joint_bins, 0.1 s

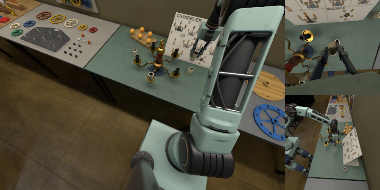R joints -19 42 -20 77 15 63 -14, 614 70 183, 1 0 -100, 20 -98 0, 33. Torso joints 368. Base. Camera -24 161 683, 40 18 -90, 42 -91 0

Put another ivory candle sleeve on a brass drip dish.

121 118 129 142 125 124 129 50 128 128 128 128
